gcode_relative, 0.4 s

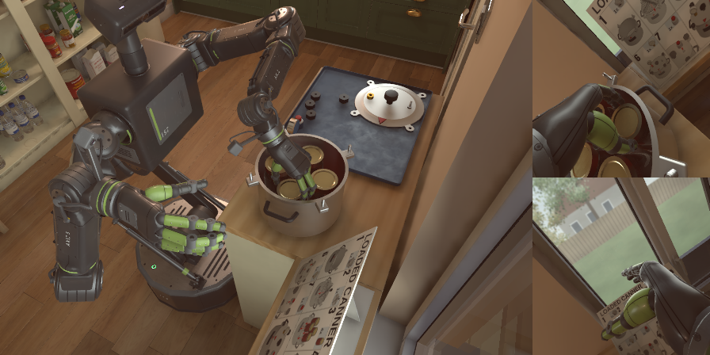R 477 -342 411, 69 68 -25, 72 -66 20, 96, tips 15 -12 123, 21 106 124, 4 106 125, -13 107 122, -28 104 102. L 495 -63 147, 1 1 -100, -98 17 -1, 68, tips 15 -5 125, 23 -87 126, 6 -87 126, -10 -40 66, -21 -39 59. Base. Camera 737 -608 898, -32 56 -77, 89 45 -4

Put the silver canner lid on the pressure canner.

T2 G91 G1 X9.1 Y43.8 Z68.0 A-1.3 B-1.0 C0.0 S29.8
T2 M100 (thumb) 1.1 -26.5 -2.6
T2 M100 (index) -0.9 14.0 -1.5
T2 M100 (middle) 0.0 13.4 -1.9
T2 M100 (ring) 0.0 0.0 -3.0
T2 M100 (little) -0.3 0.0 -3.2
